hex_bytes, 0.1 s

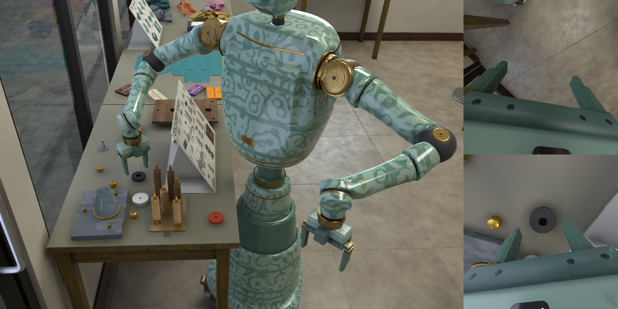R -336 995 1304, 0 100 0, 78 0 62, 70. L 269 878 787, 0 100 0, 75 0 -66, 110. Base. Camera 1051, 2 58 82, 100 -3 0

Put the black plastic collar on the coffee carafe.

7FD8118498008008005C4800800800800800800000800800800
